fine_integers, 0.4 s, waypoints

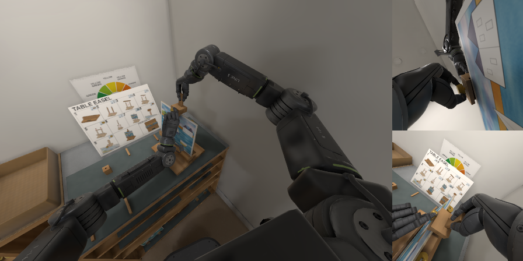R 624 -148 341, -9 18 -98, 91 42 -1, 4, tips 11 30 104, 19 45 105, 2 49 106, -11 41 103, -23 43 92. L 602 -97 298, 95 -19 23, 29 38 -88, 9, tips 13 -25 104, 12 -57 105, 5 -38 53, -9 -36 47, -18 -35 43. Base. Head -20 45. Camera 131 -30 648, 66 -25 -71, -35 -94 0
62434,-14806,34137,-15997,-24980,-1510,380,1133,3040,10380,1854,4457,10542,235,4902,10578,-1093,4074,10255,-2277,4263,9194,60223,-9692,29774,-6364,12739,-11113,924,1288,-2540,10363,1238,-5680,10505,546,-3769,5290,-884,-3613,4688,-1826,-3460,4295,0,0,0,-3572,7850

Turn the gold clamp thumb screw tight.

62481,-14794,34100,-15984,-24953,-1534,0,1533,5037,9482,1690,3439,10088,337,4001,10178,-1093,4067,10256,-2282,4256,9194,60186,-9602,29697,-5093,12078,-11226,0,1728,-6064,8376,2165,-1601,8013,547,-3771,5283,-857,-3597,4661,-1792,-3462,4297,1,-20,1,-3570,7850
